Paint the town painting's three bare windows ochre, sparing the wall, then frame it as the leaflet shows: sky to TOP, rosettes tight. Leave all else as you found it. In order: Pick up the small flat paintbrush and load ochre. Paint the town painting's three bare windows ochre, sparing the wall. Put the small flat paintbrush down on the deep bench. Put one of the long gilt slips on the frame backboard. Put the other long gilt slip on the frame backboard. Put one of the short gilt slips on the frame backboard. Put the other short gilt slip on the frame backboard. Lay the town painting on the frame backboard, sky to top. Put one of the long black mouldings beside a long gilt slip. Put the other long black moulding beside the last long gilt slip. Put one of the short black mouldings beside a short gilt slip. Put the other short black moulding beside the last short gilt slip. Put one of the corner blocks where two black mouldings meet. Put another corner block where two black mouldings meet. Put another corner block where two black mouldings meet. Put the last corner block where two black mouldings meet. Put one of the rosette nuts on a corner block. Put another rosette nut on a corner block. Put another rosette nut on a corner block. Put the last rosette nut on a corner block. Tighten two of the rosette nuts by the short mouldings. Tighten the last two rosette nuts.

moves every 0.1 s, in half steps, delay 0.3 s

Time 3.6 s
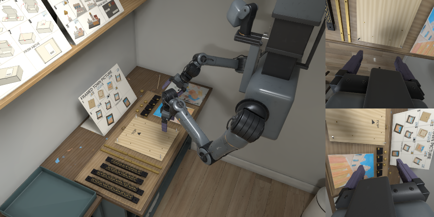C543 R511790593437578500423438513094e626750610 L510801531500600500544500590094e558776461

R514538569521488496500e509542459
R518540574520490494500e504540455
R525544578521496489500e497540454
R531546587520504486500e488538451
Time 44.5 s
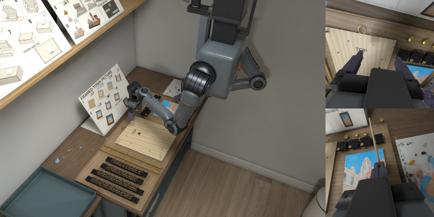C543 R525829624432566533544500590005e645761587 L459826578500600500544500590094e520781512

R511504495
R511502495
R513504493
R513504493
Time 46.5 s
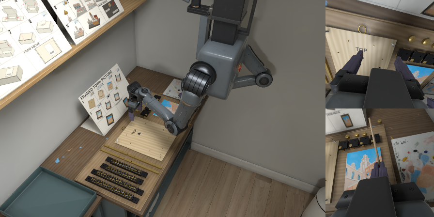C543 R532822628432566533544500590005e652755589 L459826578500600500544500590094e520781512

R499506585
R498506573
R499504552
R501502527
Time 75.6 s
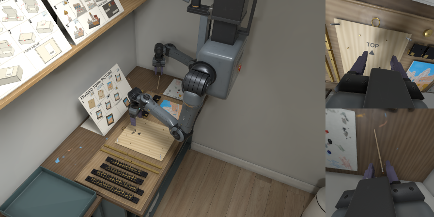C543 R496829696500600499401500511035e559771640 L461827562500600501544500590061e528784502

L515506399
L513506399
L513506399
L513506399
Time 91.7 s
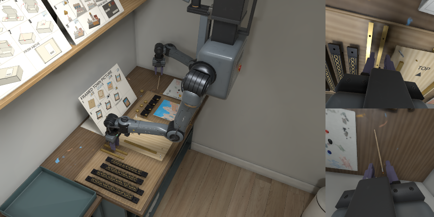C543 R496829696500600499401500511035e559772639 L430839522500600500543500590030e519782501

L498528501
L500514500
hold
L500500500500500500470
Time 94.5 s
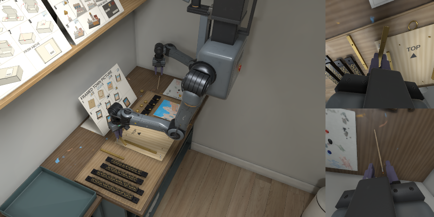C543 R496829696500600499401500511035e559772639 L436830535500600500582500557011e521782506

L513500534500536500500
L513500534500536500500
L515500533500536500500
L515500533500536500500
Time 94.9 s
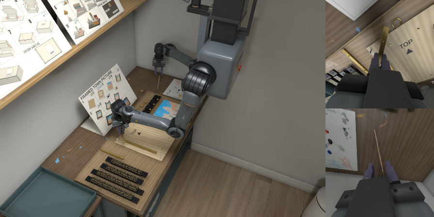C543 R496829696500600499401500511035e559772639 L439830544500600500596500528011e521782508

L513500534502538499500
L513500534502538499500
L512500532500536500500
L514500531500536500500
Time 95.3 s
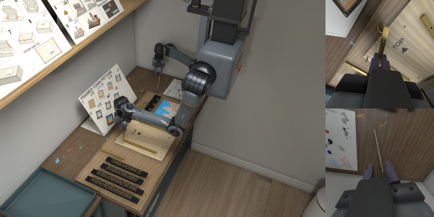C543 R496829696500600499401500511035e559772639 L442830551500600500600500500011e521781511

L514502531500536500500
L512510530500532500500
L510520524500526500500
L505536513500516500500
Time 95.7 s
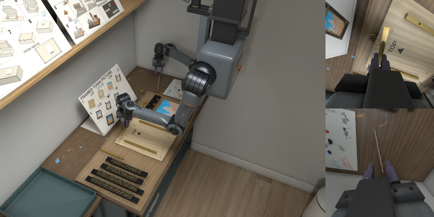C543 R496829696500600499401500511035e559772639 L445830558500600500596500471011e521781513

L501546504
L500532500
hold
L501502502
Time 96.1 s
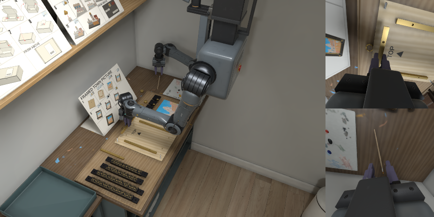C543 R496829696500600499401500511035e559772639 L447836563500600500590500456011e518781511

L500500500
L499500498
L505502497
L512506497
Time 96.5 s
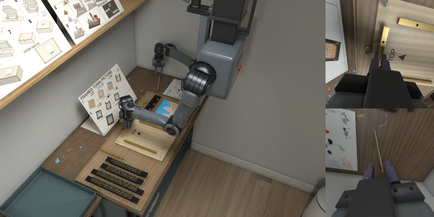C543 R496829696500600499401500511035e559772639 L447839563500600500590500456011e518781511

L514508496
L511508495
L505512497
L502514499
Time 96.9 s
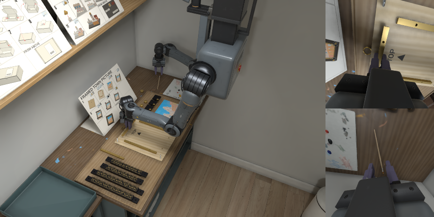C543 R496829696500600499401500511035e559772639 L448840562500600500590500456011e519781510

L500514500
L500514500
L500510500
hold
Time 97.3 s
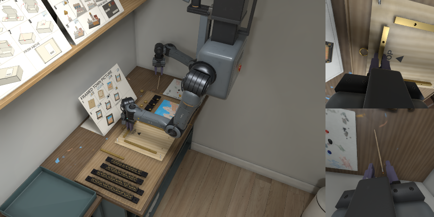C543 R496829696500600499401500511035e559772639 L450843562500600500590500456011e519781508

hold
L500502500500500500513
hold
hold
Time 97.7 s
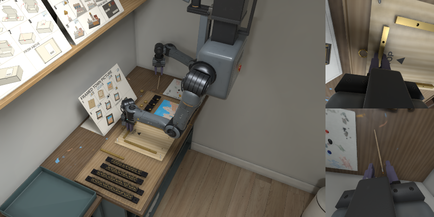C543 R496829696500600499401500511035e559772639 L450844562500600500590500456011e519781508

hold
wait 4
L500472500
L499444498
L496440493500494500500
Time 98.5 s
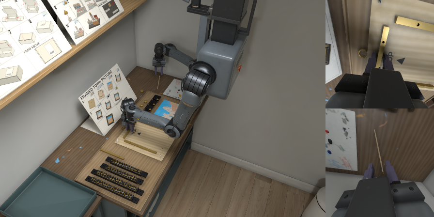C543 R496829696500600499401500511035e559772639 L450844562500600500590500456024e519781508

L491450482500486500506
L487468472499478498500
L485486467499470498500
L483496465500464500500
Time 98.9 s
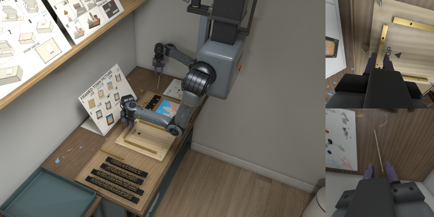C543 R496829696500600499401500511035e559772639 L449835561500600500591500458024e522781511

L482500461498464501500
L481500459498464501500
L479500460500464500500
L479500460500464500500
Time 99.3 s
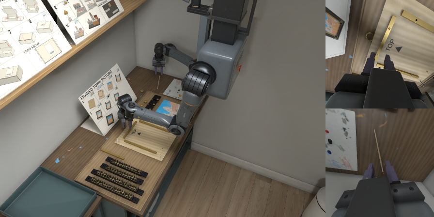C543 R496829696500600499401500511035e559772639 L446831554500600501598500479030e523782512

L481500459500464500500
L481500459500466500500
L480500462500466500500
L480500462501464502500
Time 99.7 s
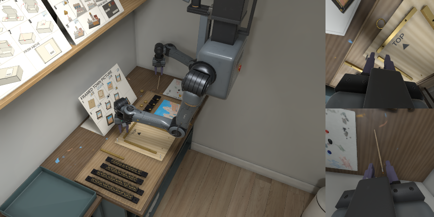C543 R496829696500600499401500511035e559772639 L441831544500600500599500510030e523782508

L481500459499464502500
L481500459498464501500
L479500460500464500500
L480498462500466500500
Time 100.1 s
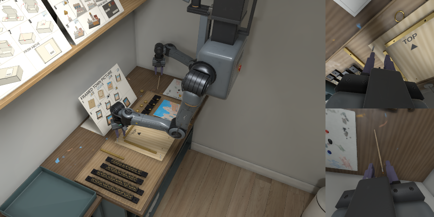C543 R496829696500600499401500511035e559772639 L438831536500600501594500534030e522782507

L481500459500466500500
L481500459500464500500
L481500459500464500500
L480500462500464500500
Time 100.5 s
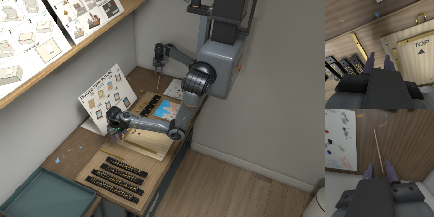C543 R496829696500600499401500511035e559772639 L433831527500600500581500558030e520782504

L482502461500464500500
L483508465498468501500
L486518471498474501500
L492536484500484500500
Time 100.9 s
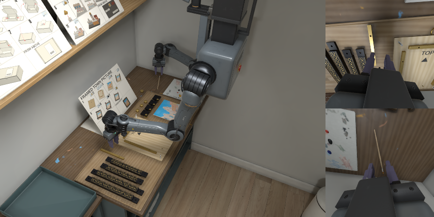C543 R496829696500600499401500511035e559772639 L429831518500600500562500578030e518782502

L497546495
L499532498
hold
hold
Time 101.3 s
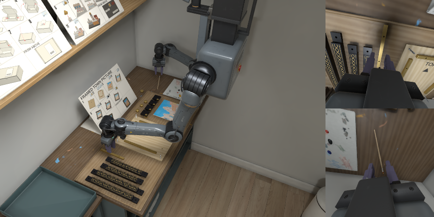C543 R496829696500600499401500511035e559772639 L426835512500600500546500589030e516781500

L500500500
L501504502
L502516508
L501528512500498500500
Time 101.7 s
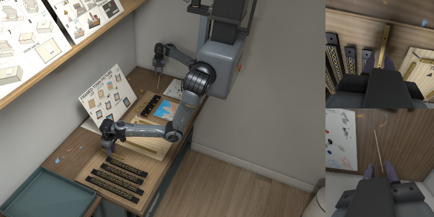C543 R496829696500600499401500511035e559772639 L426839512500600500545500589030e516781500

L500532508
L501526502
L500514500
hold
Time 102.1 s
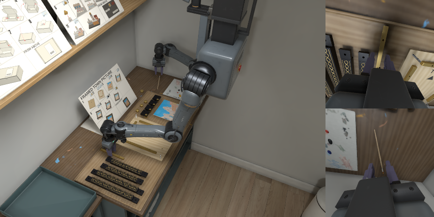C543 R496829696500600499401500511035e559772639 L426845513500600500545500589030e515781500

hold
L500500500500500500470
hold
hold
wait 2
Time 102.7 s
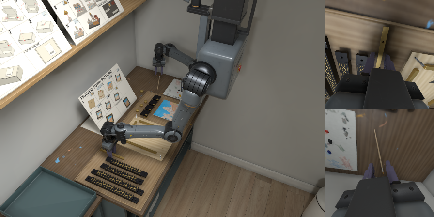C543 R496829696500600499401500511035e559772639 L426846513500600500545500589030e515781500

hold
hold
hold
L500470500
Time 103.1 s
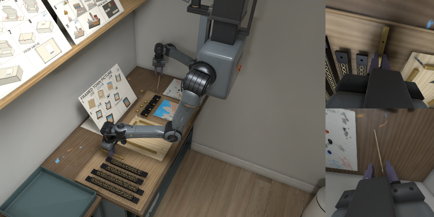C543 R496829696500600499401500511035e559772639 L426846513500600500545500589011e515781500

L502442501
L509432504500504500500
L522436505500508500500
L537458509500520500500
L549482514499530498500
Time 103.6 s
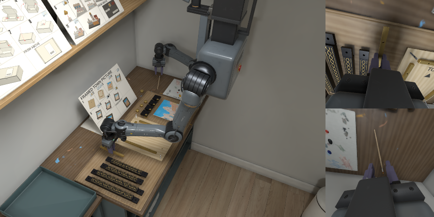C543 R496829696500600499401500511035e559772639 L427838514500600500545500589011e516781500

L558496516499536498500
L562500517500536500500
L564502516500536500500
L565502518499538498500
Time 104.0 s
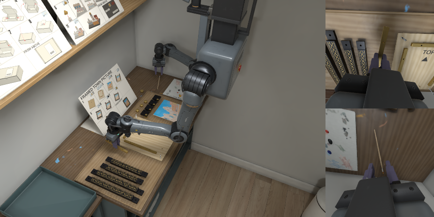C543 R496829696500600499401500511035e559772639 L435830516500600500560500580011e523783501

L565500518499538498500
L562500517502536499500
L564500516502536499500
L565500518500536500500
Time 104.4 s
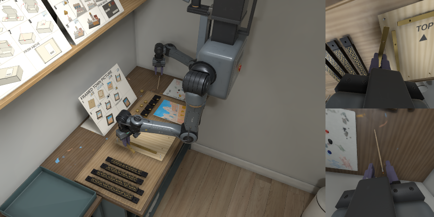C543 R496829696500600499401500511035e559772639 L450830520500600500581501559011e536784501

L565500518500536500500
L564502516499536498500
L564502516499536498500
L562500517500538500500
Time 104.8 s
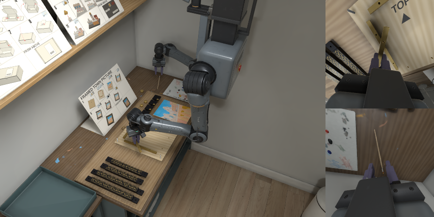C543 R496829696500600499401500511035e559772639 L464830524499600500594501535011e549783501

L562500517500536500500
L564500516502536499500
L565500518502538499500
L565500518499536498500
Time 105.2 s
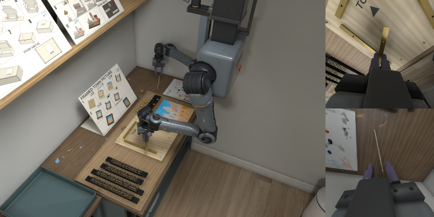C543 R496829696500600499401500511035e559772639 L478830528499600500600501506011e560781498

L562500517499536498500
L560502515500536500500
L555510514500532500500
L546520511499528498500
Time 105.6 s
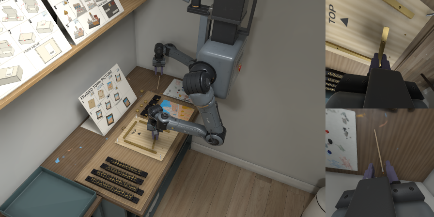C543 R496829696500600499401500511035e559772639 L494830533500600500597500475011e571777490

L527538507501516498500
L509550504502504499500
L502534501
hold
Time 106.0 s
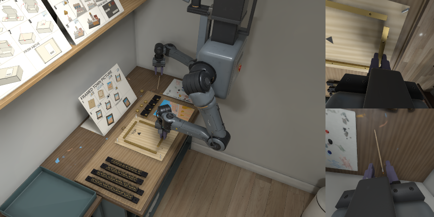C543 R497829696500600499401500511035e559772639 L504835535500600500590500456011e570775479

hold
hold
L503502497
L507506494
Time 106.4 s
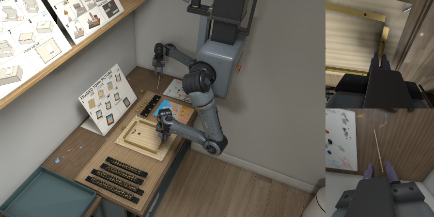C543 R496829696500600499401500511035e559772639 L505839535500600500590500456011e567776475

L511508493
L511508495
L505512497
L501514498
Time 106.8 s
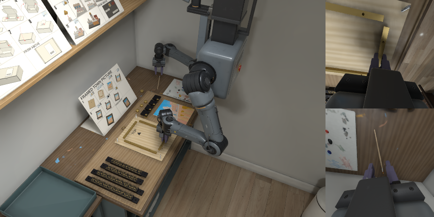C543 R496829696500600499401500511035e559772639 L506840535500600500590500456011e567775473

L500516500
L501514502
L500508500
hold
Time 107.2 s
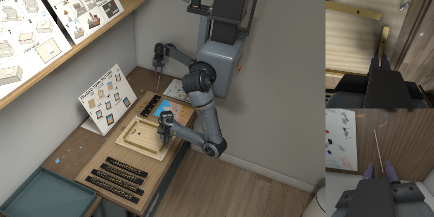C543 R496829696500600499401500511035e559772639 L507843534500600500590500456011e565775470

L500502500
hold
L500502500500500500513
hold
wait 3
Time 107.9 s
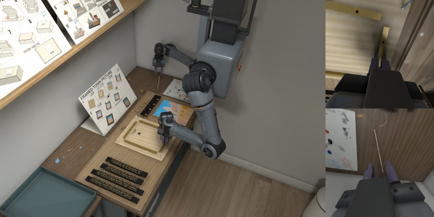C543 R496829696500600499401500511035e559772639 L507844534500600500590500456011e563775468

hold
hold
hold
R508500483500514500465 L501470502
R518502466500528500500 L501440504500498500500
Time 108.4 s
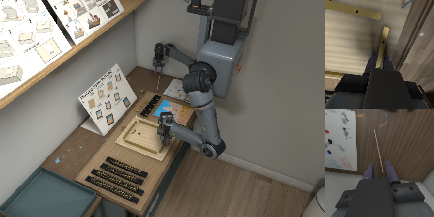C543 R496829696500600499401500511035e559772639 L507844534500600500590500456024e562775468

R526504456500534500500 L504440509500492500500e548498556
R527502454500536500500 L503454518500484500476e523502541
R525502454500538500500 L499472527498474501500
R525502454499538498500 L502486531498468501500
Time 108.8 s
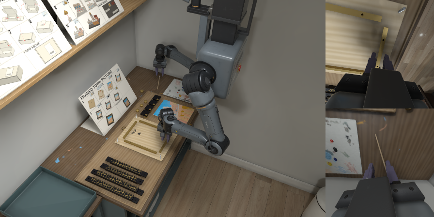C543 R499829691500600499403500524033e561774635 L507836535500600500590500457024e569774473

R525502454499538498500 L505496534500464500500
R525502454500538500500 L504500538502462499500
R525502454500536500500 L504500540500462500500
R525502454500536500500 L504500540500462500500
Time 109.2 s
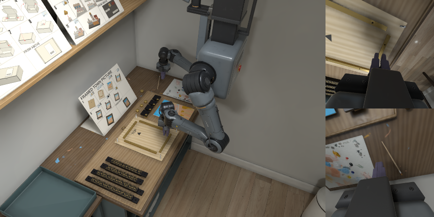C543 R505829681500600499414500551000e567779622 L508831541500600500597500477001e569776478

R525502454500538500500 L504500538500464500500
R526502456499538498500 L506500538500464500500
R526502456499536498500e543506466 L506500538502462499500
R525502454500536500500 L502500539502462499500
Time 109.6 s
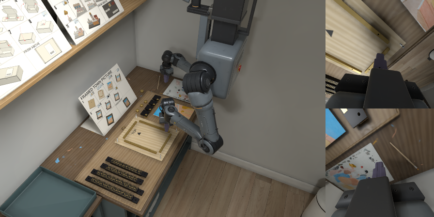C543 R512829670499600500436499577000e576783610 L508831551499600500599501510000e560779479

R527504454498536501500 L504500538500464500500
R526502456498538501500 L504500540500464500500
R523500455500538500500 L504500540500462500500
R525502454500536500500 L504500540502462499500
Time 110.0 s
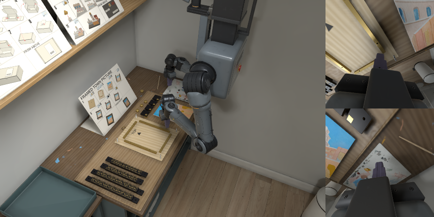C543 R517830661500600500457500590000e583784604 L509831558500600500594500535000e555781481

R528504456500536500500 L504500538502464499500
R527502454500538500500 L504498538500464500500
R525502454500538500500 L504500538500462500500
R526502456500536500500 L504500538500462500500
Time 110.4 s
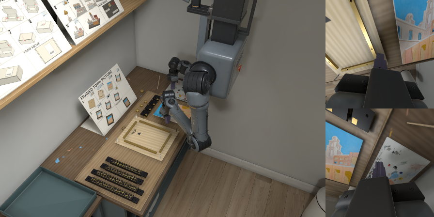C543 R523830649499600500488500599000e596783596 L510831568500600500577500563000e547783487

R525502454498536501500 L506500538500464500500
R525502454498538501500 L506502538500466500500
R525502454500538500500 L503516528502474499500
R526504458500534500500 L500528516502486499500
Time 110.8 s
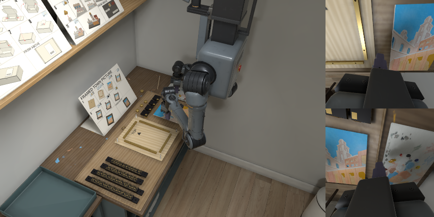C543 R529831640499600501513500599000e605782594 L511831576500600499559501581000e543784491

R520518468499524498500 L502522506500494500500
R509530481498514499500
R502522493498508501500
hold
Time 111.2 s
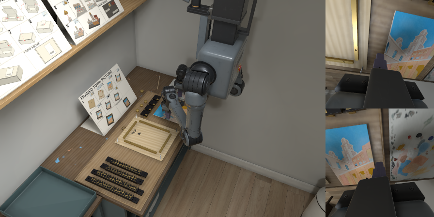C543 R534832631499600501540500592000e616779593 L512835581500600500545500590000e540784495

hold
hold
R498518499 L500518500
R498536499 L500534500
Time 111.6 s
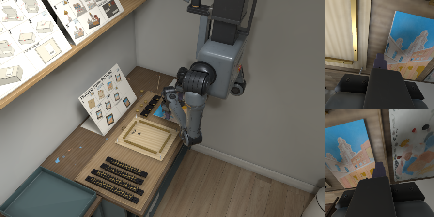C543 R535835629500600500545500590000e619778594 L511835581500600500544500590000e539784495

R500536500502498499500 L500536500
R500530500 L501530502
R500528500 L502526501
R499524498 L502524499
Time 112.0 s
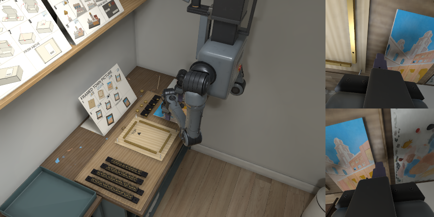C543 R535840629500600500544500590000e619778595 L511840581500600500544500590000e539784495

R497514495 L502514501
R496504493 L504504507
R496500493 L503500510
R497500495 L502500508
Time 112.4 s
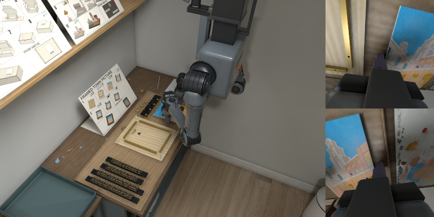C543 R535846629500600501544499590000e619779598 L512846581500600500544500590000e538784495

R497500495 L503500505
R497500495 L503500505
hold
hold
